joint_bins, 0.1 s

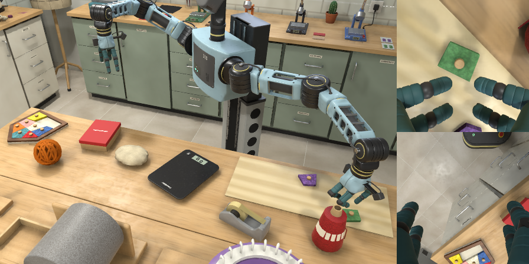R joints 129 46 -110 94 -63 97 135, 469 -218 217, 0 0 -100, 0 100 0, 112, tips 19 -66 131, 19 66 131, -19 66 131, -19 -66 131. L joints 80 128 -92 56 -78 89 -75, -5 754 48, 1 -7 -100, 100 -5 1, 23, tips 18 20 109, 19 -19 109, -19 -19 109, -19 20 109. Torso joints 634. Base. Camera 743 1214 851, -36 -73 -58, -90 45 0

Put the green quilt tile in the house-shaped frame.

128 128 128 128 128 128 128 255 128 128 128 128 128 128 128 128 128 128 128 128 129 128 127 127 128 127 128 52 128 128 128 128 128 128 128 128 128 128 128 128 128 128 128 128
